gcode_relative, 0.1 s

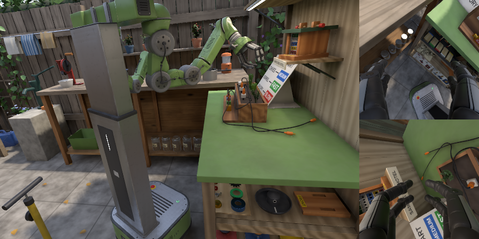R 406 -528 299, -3 -71 -71, 6 71 -71, 24, tips 19 -20 147, 18 20 147, -18 19 147, -18 -20 146. L 551 223 128, 37 -47 -80, -39 -86 32, 126, tips 18 74 147, 18 -74 147, -18 -74 147, -18 74 147. Base. Camera -602 -886 451, 69 61 -38, 63 -77 -9

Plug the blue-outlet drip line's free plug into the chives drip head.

T1 G91 G1 X-7.5 Y-13.2 Z-3.8 A-0.4 B-4.1 C-4.2 S24.3
